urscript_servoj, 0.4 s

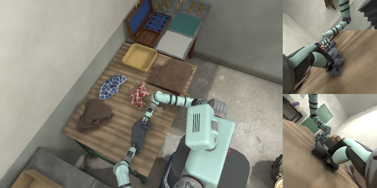R joints 25 28 -10 99 122 -80 -45, 461 -91 817, 7 64 -77, 9 76 64, 6, tips 13 30 104, 17 48 106, 3 49 106. L joints 36 55 -37 107 126 -54 -48, 438 102 815, 4 -47 -88, -7 88 -47, 0, tips 11 -43 102, 18 -39 104, 2 -40 104. Torso joints 186. Base. Camera 185 371 2148, 26 -43 -86, -89 -45 -5
servoj([0.4427, 0.4959, -0.1824, 1.7202, 2.1360, -1.3976, -0.7783]) # right
rq_move(236) # right
set_thumb([0.013, 0.030, 0.104]) # right
set_index([0.017, 0.048, 0.106]) # right
set_middle([0.003, 0.049, 0.106]) # right
servoj([0.6323, 0.9580, -0.6464, 1.8725, 2.1920, -0.9435, -0.8403]) # left
rq_move(255) # left
set_thumb([0.011, -0.043, 0.102]) # left
set_index([0.018, -0.039, 0.104]) # left
set_middle([0.002, -0.040, 0.104]) # left
set_torso([0.186])
set_base([0.000, 0.000, 0.0000])

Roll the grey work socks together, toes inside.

servoj([0.4433, 0.4914, -0.1844, 1.7159, 2.1326, -1.3971, -0.7823]) # right
rq_move(255) # right
set_thumb([0.017, 0.061, 0.087]) # right
set_index([0.016, 0.025, 0.094]) # right
set_middle([0.004, 0.034, 0.099]) # right
servoj([0.6142, 0.9610, -0.6238, 1.8759, 2.2200, -0.9462, -0.8605]) # left
set_thumb([0.017, -0.067, 0.087]) # left
set_index([0.015, -0.021, 0.094]) # left
set_middle([0.004, -0.032, 0.099]) # left
set_base([0.000, 0.000, 0.0001])
